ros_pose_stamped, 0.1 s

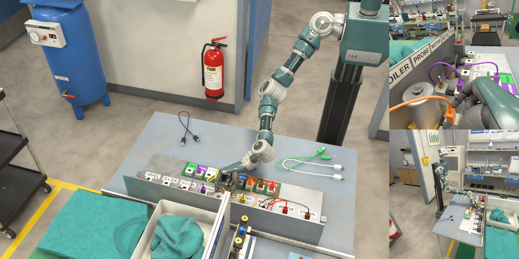R 725 -408 853, 66 -7 -75, -4 -100 6, 14, tips 15 27 124, 15 68 125, 7 44 67, -10 42 58, -22 40 52. Base. Camera 1567 -177 2003, -68 -27 -68, -32 94 -5
pose: {position: {x: 0.7253, y: -0.4081, z: 0.8535}, orientation: {x: 0.934, y: -0.007, z: 0.355, w: 0.034}}
gripper: {position: 0.0138}
thumb: {thumb_x: 0.0153, thumb_y: 0.0272, thumb_z: 0.1238}
index: {index_x: 0.0151, index_y: 0.0684, index_z: 0.1249}
middle: {middle_x: 0.0070, middle_y: 0.0437, middle_z: 0.0670}
ring: {ring_x: -0.0098, ring_y: 0.0421, ring_z: 0.0580}
little: {little_x: -0.0219, little_y: 0.0405, little_z: 0.0522}
base: {forward: 0.0000, left: 0.0000, turn_left: 0.000}

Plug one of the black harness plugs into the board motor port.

pose: {position: {x: 0.7253, y: -0.4083, z: 0.8529}, orientation: {x: 0.934, y: -0.007, z: 0.355, w: 0.034}}
gripper: {position: 0.0146}
thumb: {thumb_x: 0.0153, thumb_y: 0.0262, thumb_z: 0.1248}
index: {index_x: 0.0152, index_y: 0.0677, index_z: 0.1254}
middle: {middle_x: 0.0060, middle_y: 0.0437, middle_z: 0.0730}
ring: {ring_x: -0.0098, ring_y: 0.0401, ring_z: 0.0640}
little: {little_x: -0.0209, little_y: 0.0395, little_z: 0.0582}
